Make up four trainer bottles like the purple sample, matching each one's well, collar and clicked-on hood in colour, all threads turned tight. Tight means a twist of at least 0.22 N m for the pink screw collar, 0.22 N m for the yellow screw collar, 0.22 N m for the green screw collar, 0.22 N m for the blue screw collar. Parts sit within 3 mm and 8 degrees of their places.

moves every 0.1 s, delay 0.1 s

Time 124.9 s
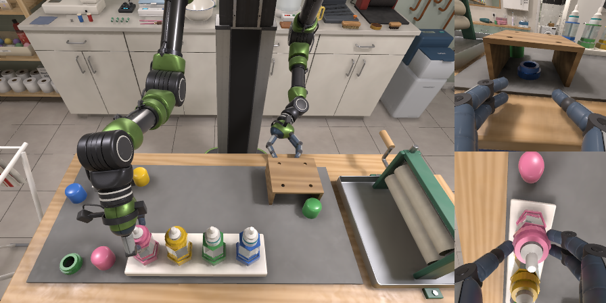C549 R447646307500600500477500597045t500469645i512530646m488532647e454612407 L553675396501521402400500499059t500539645i512462647m488462647e578622526

R501499501500458500500t500497499i500503500m500503500
R501499502500444500500t500496500i500504500m500504500
R501499501500436500500t500495500i500504500m500504500
R501498501499433499500t500496501i500503500m500502500
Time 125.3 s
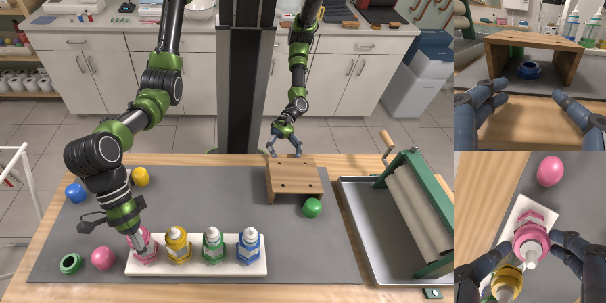C549 R448646307499600501438499579052t500466645i512534646m488535647e452609404 L553675396501521402400500499059t500539645i512462647m488462647e578622526

R501498501499432499500m500501500
R501498501499432499500
R501498502500435499500t500503500i500497500m500497500
R502498502500450498500t500505500i500495500m500495500
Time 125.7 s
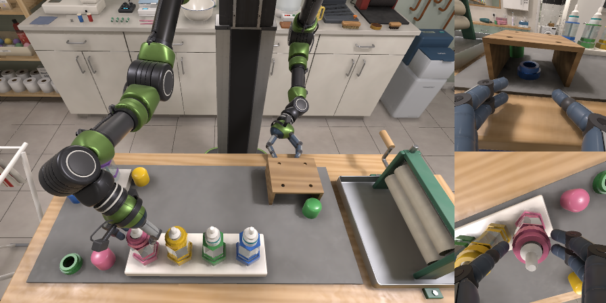C549 R448646307498600500400498508056t500463645i512536646m488536647e447594393 L553675396501521402400500499059t500539645i512462647m488462647e578622526

R502498502500469498500
R502499502500486499500t500505500i500495500m500495500
R501499502500499500500t500501500i500499500m500499500
R500499501500521500500t500508498i500494499m500493499
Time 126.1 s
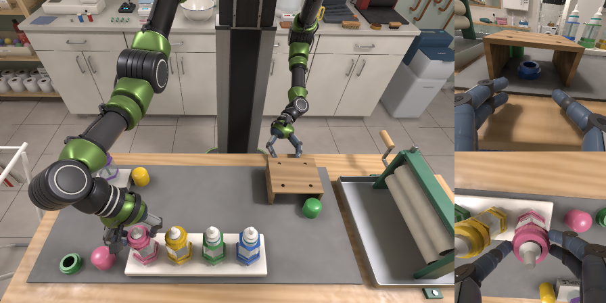C549 R448646307500600500402500482047t500467645i512531646m488532647e447587389 L553675396501521402400500499059t500539645i512462647m488462647e578622526

R500500501500544500500t500518495i500487497m500486497
R500500501500562500500t500524492i500482495m500481495
R501499501500571499500t500521494i500484496
R501499501499575499500i500483496
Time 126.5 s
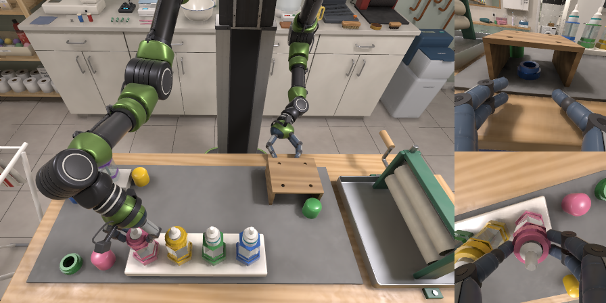C549 R447646307499600501404499527043t500471644i512530646m488531646e447596395 L553675396501521402400500499059t500539645i512462647m488462647e578622526

R501498501499576499500t500518495i500484496
R501498500499576499500t500517496i500485497m500483496
R501498500498574500500t500516496m500484496
R501498499498555500500i500486497
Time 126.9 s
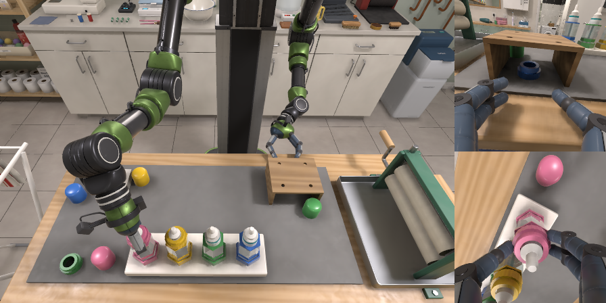C549 R447646307500600502455498589043t500470644i512529646m488531646e451609404 L553675396501521402400500499059t500539645i512462647m488462647e578622526

R501498500498531500500t500513497i500489497m500488497
R501498500498510500500t500505499i500496499m500495499
R501498500499496501500t500499500i500501500m500501500
R501498501500476501500t500498500i500502500m500502500
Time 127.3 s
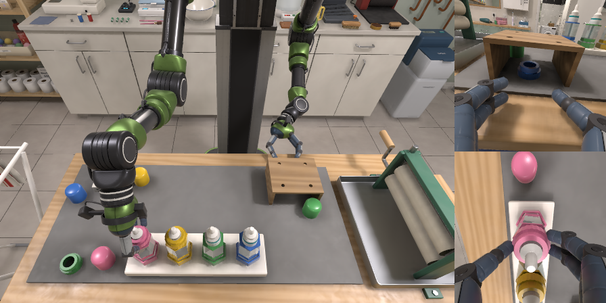C549 R448646307500600500487500599045t500469645i512530646m488531646e455612407 L553675396501521402400500499059t500539645i512462647m488462647e578622526

R501498501500455500500t500497500i500503500m500503500
R501499502500439500500t500497500i500504500m500504500
R500498501499431499500t500495500i500505500m500504500
R501499501499429499500
